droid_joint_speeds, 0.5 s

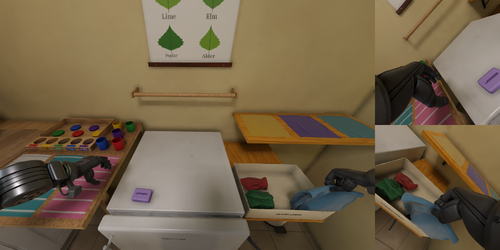R joints 124 112 -117 111 80 -66 1, 374 -515 228, -8 0 -100, 100 0 -8, 0, tips 18 40 101, 20 51 106, 4 43 103, -11 40 102, -23 43 92. L joints 68 98 -74 141 54 -48 49, 412 305 262, 18 -3 -98, -97 17 -18, 43, tips 12 -12 105, 18 -67 106, 3 -68 105, -11 -68 102, -23 -70 92. Torso joints 715. Base. Head 0 34. Camera 140 -1 663, 83 0 -57, 0 -100 0

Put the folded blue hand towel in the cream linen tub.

[-0.02, -0.01, -0.02, -0.01, 0.00, 0.04, 0.00, 1.00, 0.000, 0.000, 0.000, 0.000, 0.000, 0.000, 0.000, 0.000, 0.000, 0.000, 0.000, 0.000, 0.000, 0.000, 0.000, 0.00, 0.00, 0.00, 0.00, 0.00, 0.00, 0.00, 0.46, 0.000, 0.000, 0.000, 0.000, 0.000, 0.000, 0.000, 0.000, 0.000, 0.000, 0.000, 0.000, 0.000, 0.000, 0.000, 0.000, 0.000, 0.000, 0.000, 0.00, 0.00]
